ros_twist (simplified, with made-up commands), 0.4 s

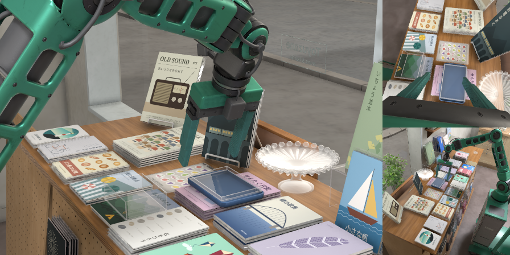R 840 125 105, -2 40 -92, 100 0 -2, 102. Camera 255 -901 546, 45 84 -31, 88 -48 -2

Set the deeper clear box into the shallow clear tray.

twist: {linear: {x: -0.212, y: 0.055, z: -0.003}, angular: {x: -0.58, y: -0.04, z: 0.00}}
gripper: {position: 0.114}
